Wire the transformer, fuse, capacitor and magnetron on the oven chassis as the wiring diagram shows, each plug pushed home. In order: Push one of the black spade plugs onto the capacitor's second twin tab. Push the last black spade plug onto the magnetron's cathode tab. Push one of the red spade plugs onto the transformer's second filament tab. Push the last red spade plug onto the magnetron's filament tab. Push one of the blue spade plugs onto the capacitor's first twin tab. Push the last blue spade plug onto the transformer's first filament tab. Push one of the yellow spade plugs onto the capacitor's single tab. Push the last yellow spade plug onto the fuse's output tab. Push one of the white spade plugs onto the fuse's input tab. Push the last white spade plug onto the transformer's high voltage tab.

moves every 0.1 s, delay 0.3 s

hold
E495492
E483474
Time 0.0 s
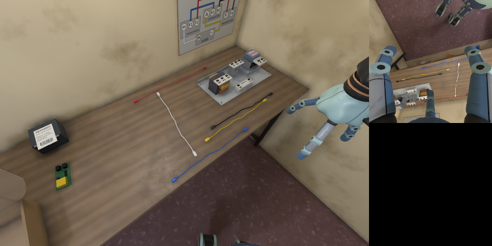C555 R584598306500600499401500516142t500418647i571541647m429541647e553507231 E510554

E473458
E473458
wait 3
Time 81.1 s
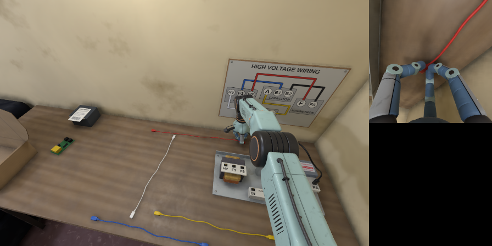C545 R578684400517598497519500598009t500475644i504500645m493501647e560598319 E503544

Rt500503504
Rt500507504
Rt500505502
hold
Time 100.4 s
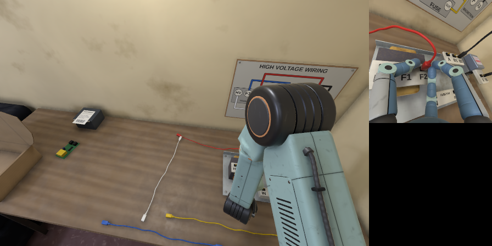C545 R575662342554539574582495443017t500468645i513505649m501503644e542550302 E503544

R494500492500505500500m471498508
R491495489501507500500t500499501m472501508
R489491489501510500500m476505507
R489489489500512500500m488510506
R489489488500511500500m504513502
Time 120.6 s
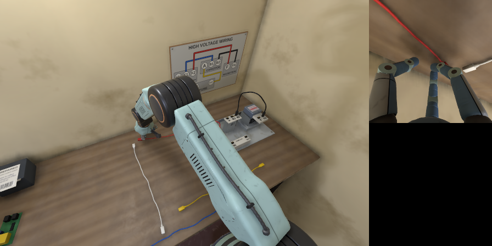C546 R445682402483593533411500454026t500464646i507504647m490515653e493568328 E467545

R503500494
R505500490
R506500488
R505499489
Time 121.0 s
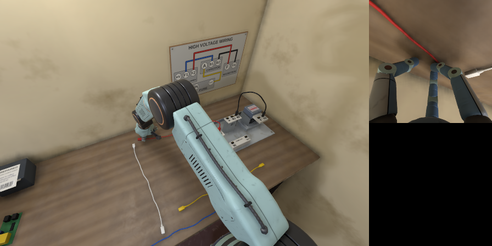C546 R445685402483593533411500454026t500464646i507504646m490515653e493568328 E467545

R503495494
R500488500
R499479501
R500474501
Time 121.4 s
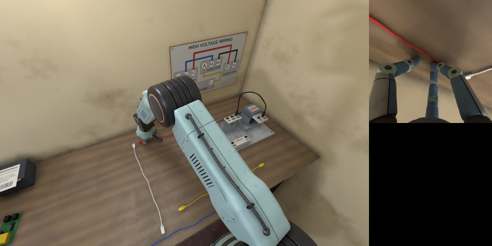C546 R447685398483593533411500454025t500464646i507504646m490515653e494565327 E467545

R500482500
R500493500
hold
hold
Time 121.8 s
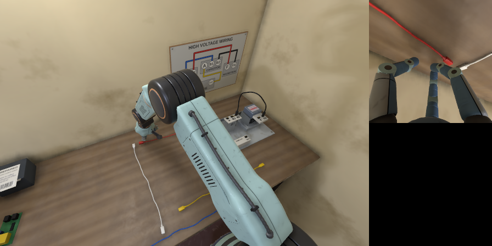C546 R447675398482593534411500454025t500464646i507504646m490515653e496559324 E467545

Rt500495501m493497498
Rt500498501m500492497
Rt500500501m503491495
Rt500502500m506493496
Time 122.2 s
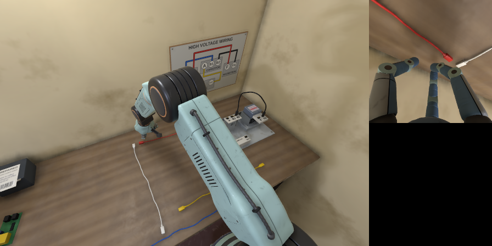C546 R447675398483593533411500454026t500463647i507504646m489514652e496558324 E467545

Rt500502499m504496497
hold
hold
hold
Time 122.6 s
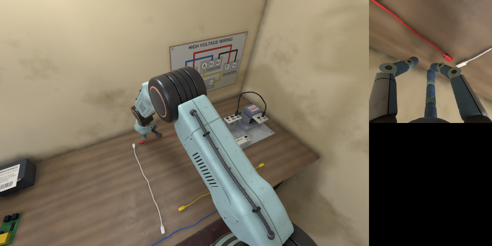C546 R447675398483593533411500454020t500464647i507504646m492505648e496558324 E467545

hold
R499499498500495499500
R499497497499490498500
R499496496499486497500
R498495496499484497500
R498495495499482497500
R498495495499482497500
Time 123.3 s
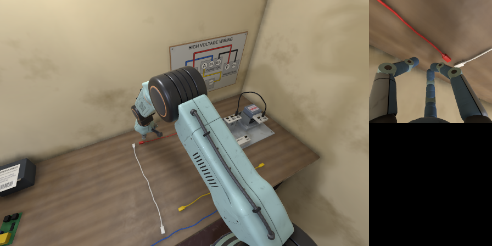C546 R447674397481593531416501446020t500464646i507504646m492505647e496558324 E467545

R498495495498482497500
R498495496498482497500
R498495496499482497500
R497496495499482497500
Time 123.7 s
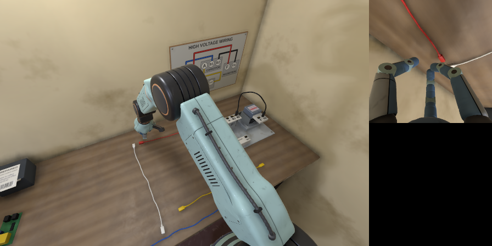C546 R446672394478595524434504425020t500464646i507504646m492505647e497557324 E467545

R497495495499482497500
R498496495498482497500
R498496495498482497500
R497497495499482498500
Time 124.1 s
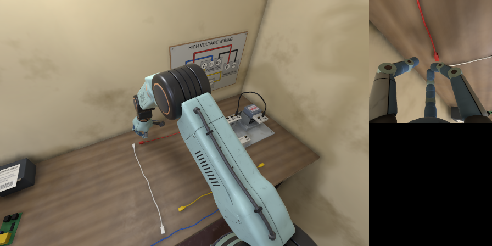C546 R445670392477596516457504410020t500464646i507504646m492505647e498557324 E467545

R497500494499483498500
R497502494498483497500
R498505496498482496500
R499508498499482497500
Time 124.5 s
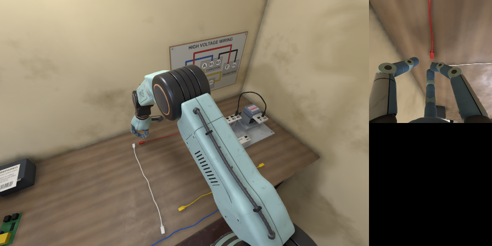C546 R444668389477597507483504402020t500464646i507504646m492505647e497558325 E467545

R499509500499485498500
R500509500499488498500
R501511500499492499500
R500512500500495499500
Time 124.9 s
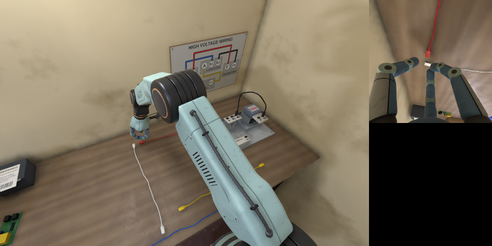C546 R443671387481598500510501400020t500464646i507504646m492505647e496563327 E467545

R500508500
R500503500500499500500
hold
hold
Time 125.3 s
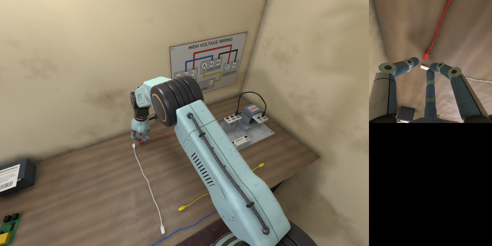C546 R443675387483599497520500402020t500464646i507504646m492505647e495567328 E467545

R500508500
R500517501500501500500
R500520501
R500518500
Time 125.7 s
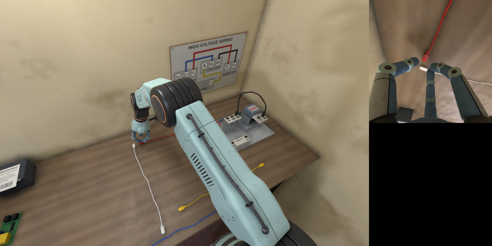C546 R443676387483599497521500402020t500464646i507504646m492505647e495568329 E467545

R500513500
R500508500
R500504500
Ri501500501
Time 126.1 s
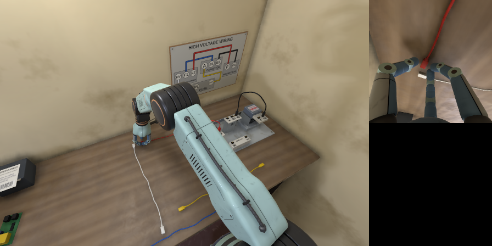C546 R443683388483599497521500402020t500464646i507504646m492505647e494572330 E467545

R500502500i502500502
Ri503501503
Rt500505500i498498501m505498499
R499502500
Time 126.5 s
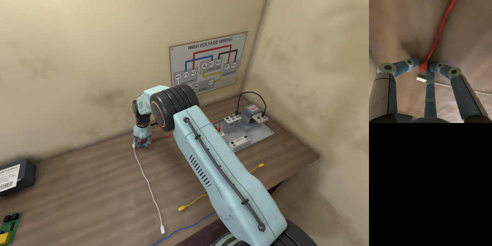C546 R443685388483599497521500402019t500464646i506504646m492504647e493573331 E467545

Rt500505500
Rt500505500
R499503500t500505500
Rt500505500
Rt500505500
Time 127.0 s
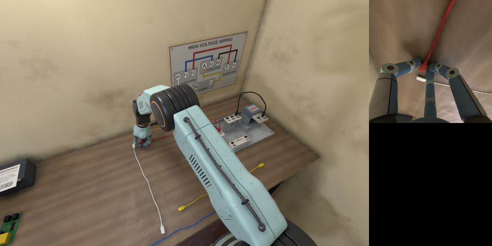C546 R443685388483599497521500402013t500470646i505502647m492503648e493573331 E467545

Rt500505500
Rt500515494i481490487m522489485
Rt500529483i466481466m537480464
R499502500t500538473i458477446m544476444
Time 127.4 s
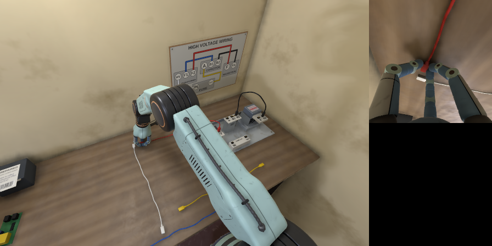C546 R443685388483599497521500402010t500475647i505502647m492503648e493573331 E467545

R500498500t500536474
R500494500t500536475m544476445
R500488500t500533478i461477451m543477449
R500484500t500528483i464479461m540479459
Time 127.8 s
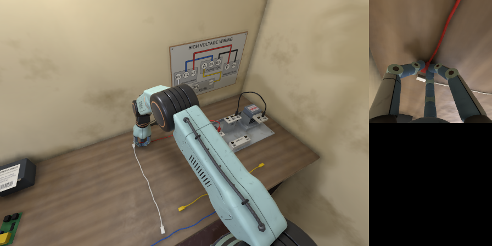C546 R443685387483599497521500402004t500479645i503501645m494502647e494573331 E467545

R500482500t500525486i467481467m537480465
R500482500
R500488500m537480464
hold
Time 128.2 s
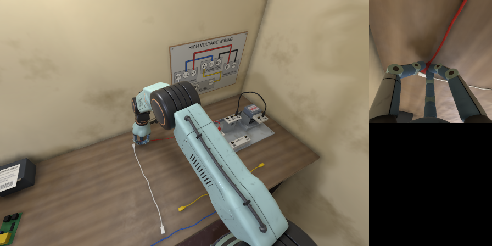C546 R443680388483599497521500402005t500480644i503502646m494502647e494569329 E467545

hold
hold
R508497501498504501500
R517493503497509502500
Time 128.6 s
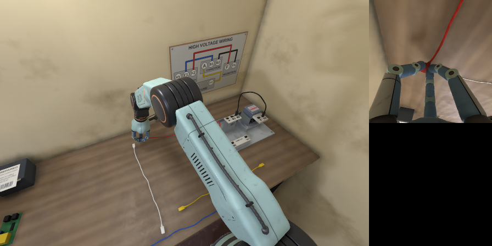C546 R443676388483599497521500402005t500480645i503502646m493502647e495567329 E467545

R522490505496514502500
R523490505494517502500
R522491505494517503500
R522491505494517503500
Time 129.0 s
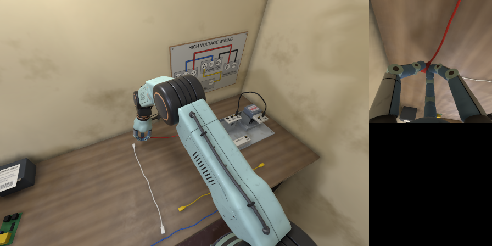C546 R447674388481598496514498401005t500480645i503502646m493502647e497565329 E467545

R523490505494517503500
R523490505494517503500
R522490505494517503500
R522491504494517502500
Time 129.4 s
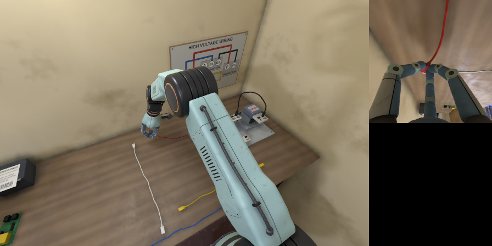C546 R457669391475597492485489402005t500480645i503502646m493502647e506559331 E467545

R522491504494517502500
R522490505494517503500
R523491505494518504500
R522491504494517504500
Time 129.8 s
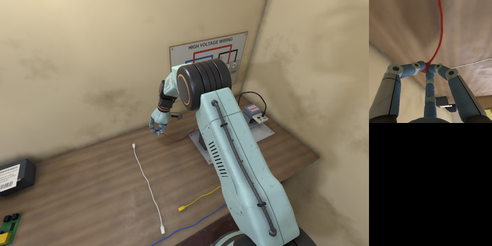C546 R466665392470595491464480409005t500480645i503502646m493502647e511556331 E467545

R522491504494517503500
R522491504494517503500
R522491504495517503500
R522490505495517504500
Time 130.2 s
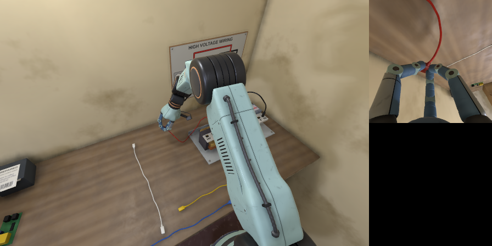C546 R477661395462592492440469426005t500480645i503502646m493502647e520552331 E467545

R522491505494517504500
R523491504494517504500
R523491504494517504500
R522491504494517504500
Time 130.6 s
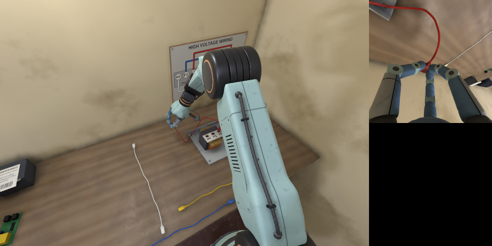C546 R486656397455589496425460447005t500480645i503502646m493502647e526548331 E467545

R522492504494516505500
R522491504494517505500
R523491504494517505500
R523491503495517505500
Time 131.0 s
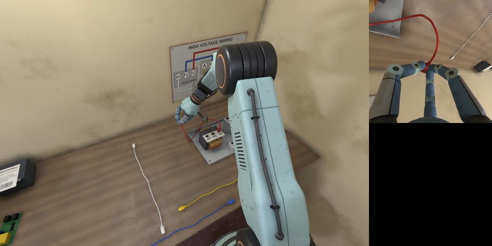C546 R495653398450587499418452469005t500480645i503502646m493502647e531546330 E467545

R522492503495517505500
R523492504494517505500
R523492504494516506500
R523493503494516506500
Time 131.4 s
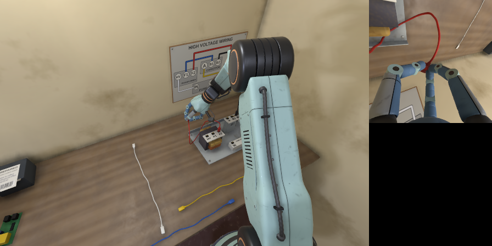C546 R506648400443582507418443498005t500480645i503502646m493502647e539543328 E467545

R523493503494516506500
R523492503495516506500
R523493503495517506500
R523493503495517507500
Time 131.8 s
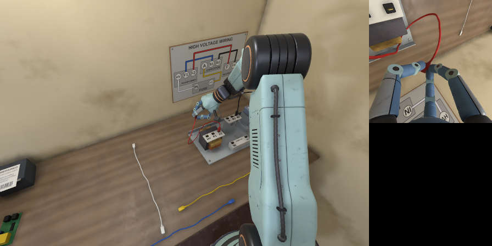C546 R516645402439578515426437524005t500480645i503502646m493502647e545541326 E467545

R523494503495516507500
R524494502494516507500
R525494502494516507500
R524495502495516508500
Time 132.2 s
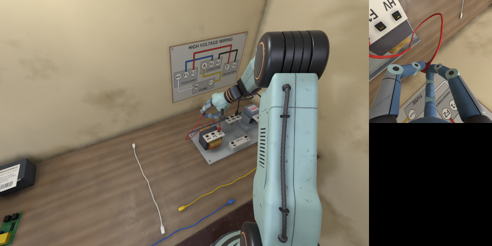C546 R526641404436573525441433546005t500480645i503502646m493502647e550539324 E467545

R523495502495516508500
R524495502495516508500
R524496502495515508500
R524497502495515508500
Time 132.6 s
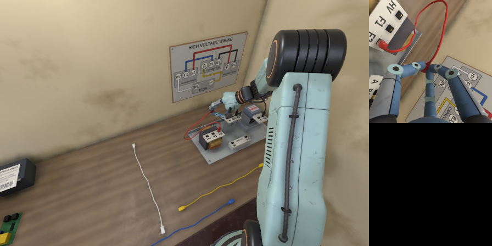C546 R536639405436568534463433564005t500480645i503502646m493502647e555538322 E467545

R525497501495515508500
R525497501496516509500
R525498501496516509500
R525499501495515509500
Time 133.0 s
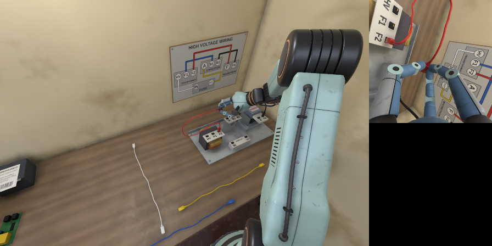C546 R546637407437564543484435574005t500480645i503502646m493502647e559538321 E467545

R525499501496515510500
R525500500496515510500
R525501499496515510500
R525501499496515510500
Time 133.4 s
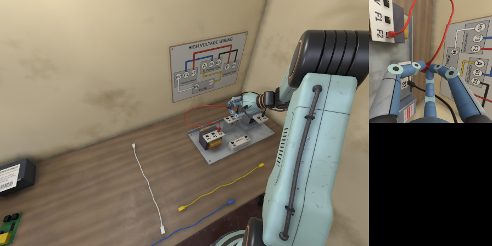C546 R558636407440558555515441579005t500480645i503502646m493502647e565538320 E467545

R525502500496515511500
R526502500496515511500
R526503499497514511500
R526503499497514511500
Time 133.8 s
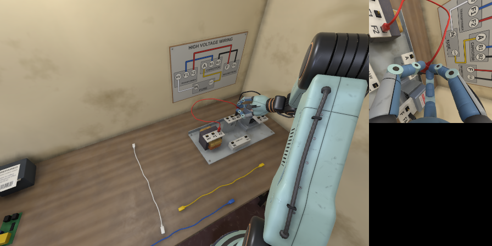C546 R569636408445553564541450576005t500480645i503502646m493502647e570539319 E467545

R526503500497515511500
R526504500497515511500
R526505500498514511500
R527505500498514512500
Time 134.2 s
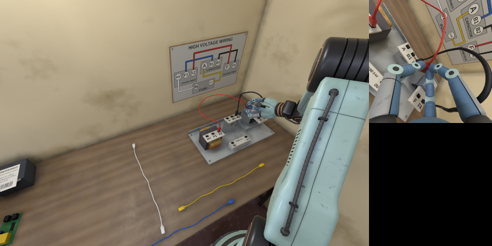C546 R581637408452548573565463567005t500480645i503502646m493502647e575541319 E467545

R527507501498514512500
R525508502499513511500
R515505502499508507500
hold
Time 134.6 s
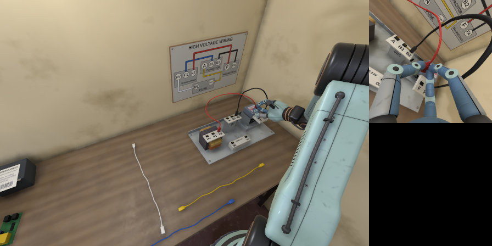C546 R593639408460543581583479552005t500480645i503502646m493502647e581545319 E467545

R500499500500501500500
hold
hold
R505508503500503504500
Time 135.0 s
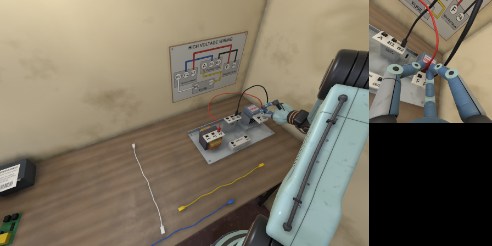C546 R599641409465541584589487544005t500480645i503502646m493502647e582546319 E467545

R509515506499506507500
R507518507499504506500
R501515506499501504500
R499509504
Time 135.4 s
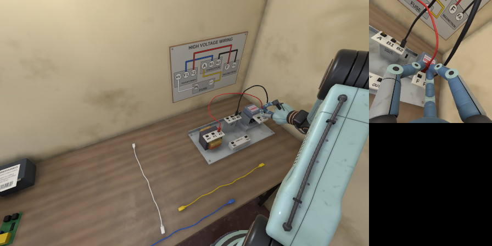C546 R600643410466540585591490541005t500480645i503502646m493502647e584549321 E467545

hold
R500500500
hold
R500501500
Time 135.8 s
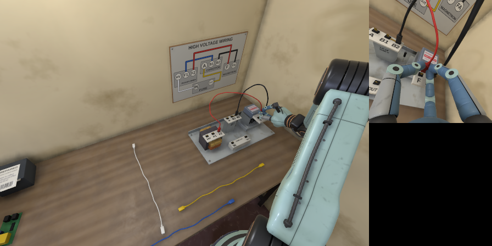C546 R601648412466539585592495539005t500480645i503502646m493502647e585553323 E467545

R501505500
R503509501
R503509502
R501508503
R500506504
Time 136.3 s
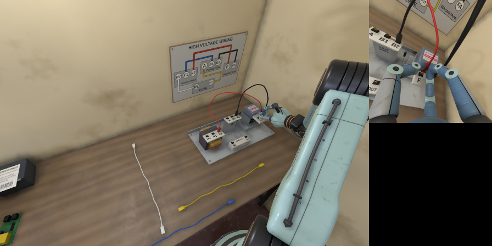C546 R601649412466539585592495539005t500480645i503502646m493502647e586555324 E467545

R500505504
R500504503
R500503501
R501503498t500527484i466479464m539479461
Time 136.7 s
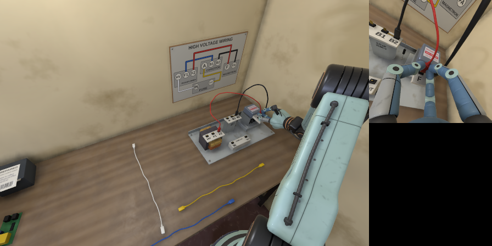C546 R602653413466539586592495539005t500480645i503502646m493502647e587557325 E467545

R501504497t500531481i463478457m542478454
R501504497t500534477i460477450m544477447
Rt500535475i459476447m544476444
hold
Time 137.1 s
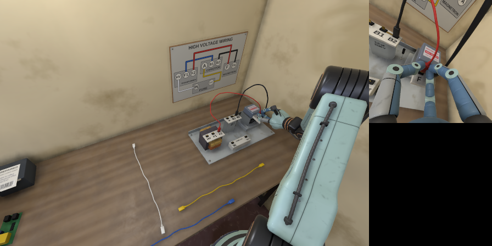C546 R602653413466539586592495539005t500480645i503502646m494502647e588558326 E467545

hold
Rt500534476
hold
hold
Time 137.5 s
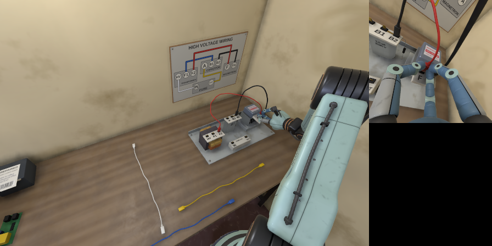C546 R602654413466539586592495539004t500480644i503502646m494502647e588558325 E467545

hold
R500504500
R500505500
R500506500
R500508500
R500508500
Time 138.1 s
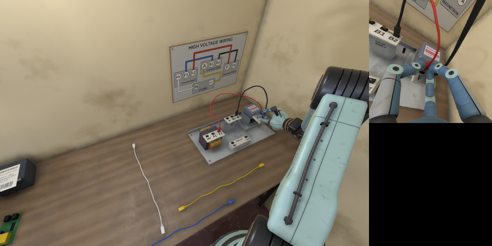C546 R602654413466538586592495539004t500480644i503502646m494502647e588558326 E467545

R500509501m544476445
R500509501
hold
hold
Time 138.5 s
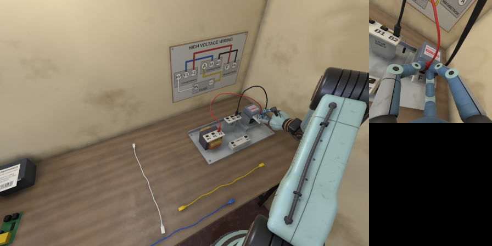C546 R602654413466538586592495539004t500480644i503502646m494502647e588559326 E467545

R500509500499502499500
R500509500499503499500
R500509500498503500500
R500510500498503500500
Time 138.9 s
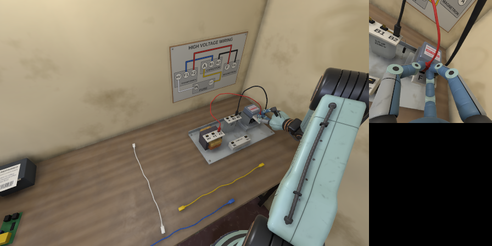C546 R602655414466538586592495539004t500480644i503502646m495502647e588559326 E467545

R500510501
hold
R500510502
hold
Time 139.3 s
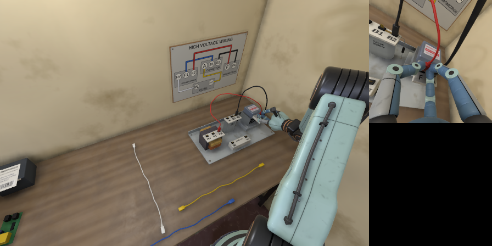C546 R603655413469538587594496535004t500480644i504502646m495502647e587558327 E467545

hold
R500510501
hold
R500511501
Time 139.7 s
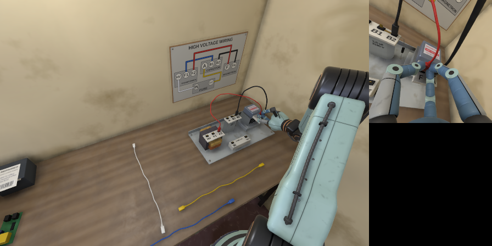C546 R603655414469538587594496535004t500480644i504502646m495502647e588558327 E467545

hold
R500511502499501499500
R500509502
hold
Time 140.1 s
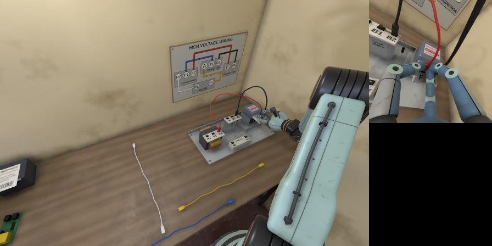C546 R603656413469538587594496535004t500480644i504502646m495502647e588559327 E467545

hold
R500506501
R500503501
R501500501500500500500
